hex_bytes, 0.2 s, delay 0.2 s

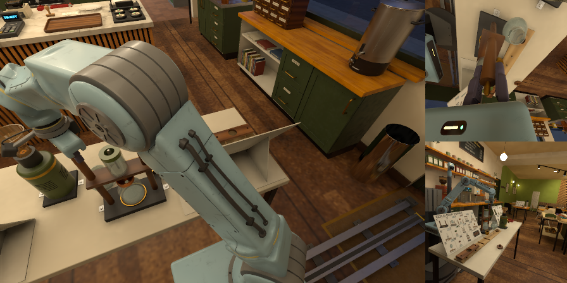R -366 420 341, 0 100 0, -80 0 60, 20. Base. Camera 697, 0 74 67, 100 0 0

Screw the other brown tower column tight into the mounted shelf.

7CF7E48017F17FCD3AFFF800800800
